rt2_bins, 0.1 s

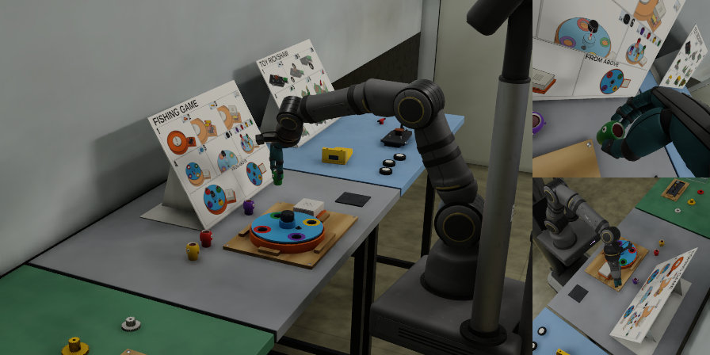R 557 -38 95, 1 0 -100, 70 -71 1, 23, tips 13 21 105, 20 56 106, 5 56 105. Base. Camera -413 1419 761, 53 -77 -36, -82 -57 0

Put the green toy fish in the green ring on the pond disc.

0 120 140 128 128 128 142 227 128 128 128 128 128 128 128 128 128 128 128 128
